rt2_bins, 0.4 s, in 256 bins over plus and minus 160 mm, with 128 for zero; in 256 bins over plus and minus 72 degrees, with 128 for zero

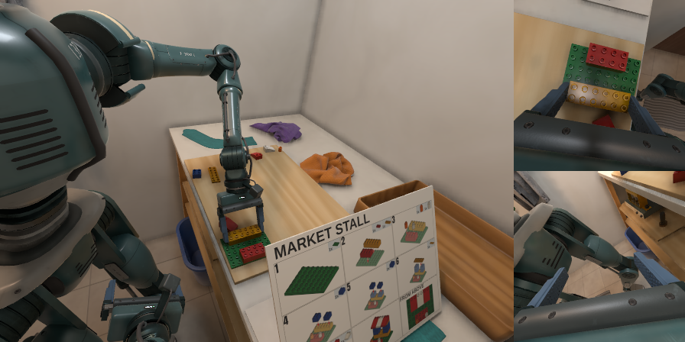R 191 -40 851, -48 77 -42, 87 36 -35, 110. L 380 149 839, 22 -38 -90, -87 -49 0, 94. Base. Camera 413 -304 1361, -2 82 -57, 99 8 8

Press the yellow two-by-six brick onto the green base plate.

0 128 128 128 128 128 128 0 128 128 128 128 128 128 6 128 128 128
